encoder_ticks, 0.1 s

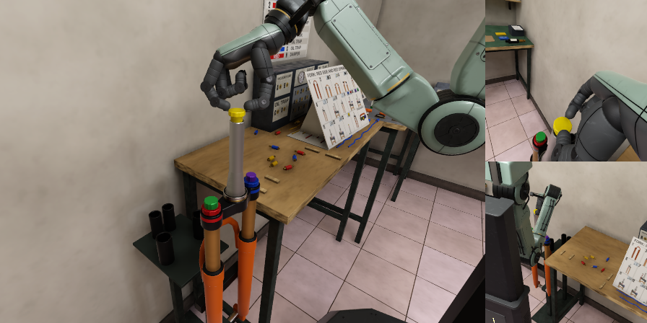R joints 2 4 128 33 -99 -3, 499 136 474, -13 35 -93, 92 40 3, 12, tips 22 34 129, 24 76 131, 8 54 76, -13 51 67. Torso joints 785. Base. Camera 300 551 622, 35 -80 -48, -91 -42 3
2068,2089,3510,2421,918,2015,12,22,34,129,24,76,131,8,54,76,-13,51,67,785,0,0,2048

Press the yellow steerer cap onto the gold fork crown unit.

2067,2084,3503,2419,928,2009,0,23,44,125,25,66,127,8,53,76,-13,51,68,785,0,0,2048
